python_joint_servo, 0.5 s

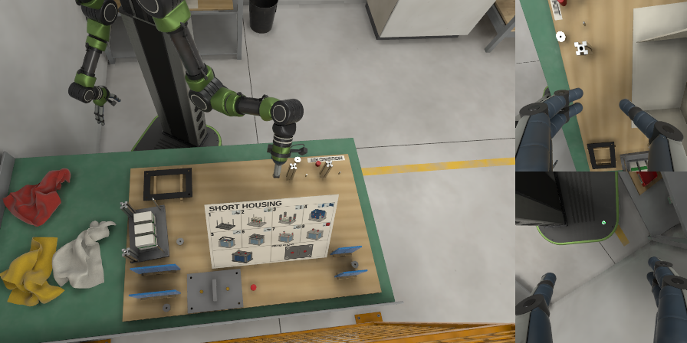R joints 1 -28 84 0 -96 -1, 128 -221 677, 0 0 -100, 100 0 0, 126, tips 0 -75 146, 12 74 147, -12 74 147. L joints 81 12 110 35 -99 132, 217 664 1044, 0 -1 -100, 94 33 0, 51, tips 0 35 146, 12 -34 147, -12 -34 146. Torso joints 731. Base. Camera 717 747 2075, -40 -12 -91, -41 91 7
right.servo_j([0.010, -0.490, 1.462, -0.006, -1.668, -0.009])
right.gripper.move(0.126)
right.move_thumb(0.000, -0.075, 0.146)
right.move_index(0.012, 0.074, 0.147)
right.move_middle(-0.012, 0.074, 0.147)
left.servo_j([1.409, 0.217, 1.925, 0.615, -1.731, 2.302])
left.gripper.move(0.051)
left.move_thumb(0.000, 0.035, 0.146)
left.move_index(0.012, -0.034, 0.147)
left.move_middle(-0.012, -0.034, 0.146)
torso.move(0.731)
base.move(0.000, 0.000, 0.000)

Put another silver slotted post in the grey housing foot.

right.servo_j([0.012, -0.490, 1.461, -0.007, -1.668, -0.011])
left.servo_j([1.552, 0.258, 1.749, 0.580, -1.585, 2.263])
left.gripper.move(0.052)
